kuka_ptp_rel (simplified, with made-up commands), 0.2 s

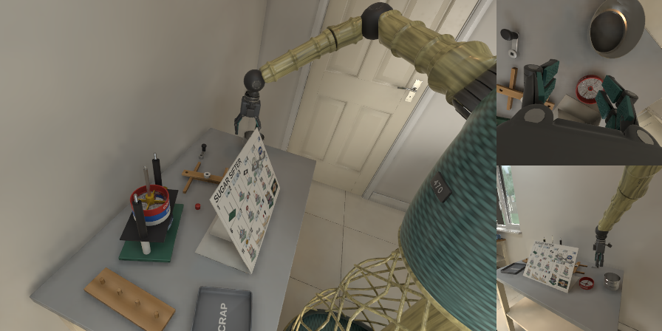R joints 115 66 35 98 -84 -57 -80, 675 -554 159, 1 -1 -100, -96 -27 0, 78. Torso joints 795. Base. Camera 488 408 720, 12 -78 -61, -96 -26 14

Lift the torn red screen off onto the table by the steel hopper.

PTP_REL {A1 -0.25, A2 -3.41, A3 2.04, A4 2.30, A5 0.35, A6 -0.86, A7 4.78}
GRIP(37.9)
SET_torso({t1 -2.5})
